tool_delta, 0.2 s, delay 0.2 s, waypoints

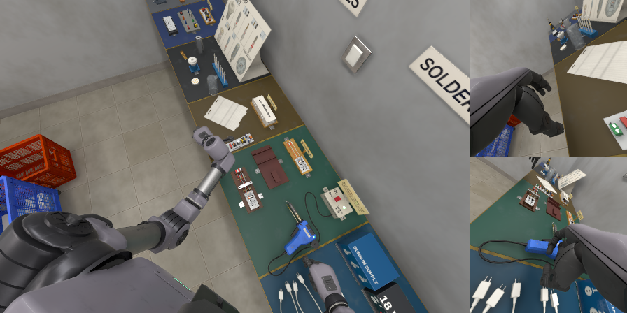R 278 792 -156, 0 100 5, -14 -5 99, 10, tips 15 29 109, 22 64 110, 5 44 74, -11 40 66, -27 38 59. L -137 788 395, -10 98 14, 56 18 -81, 72, tips 15 -4 124, 24 -90 125, 5 -90 125, -15 -90 122, -37 -91 109. Base. Camera 885, 0 93 36, 100 0 0

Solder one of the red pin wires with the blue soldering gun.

R500500501500500500501t500500500i500500500m500500499r500500498l500500500 L500499500500500500501t500500500i500500500m500500500r500500500l500501500 B452378487
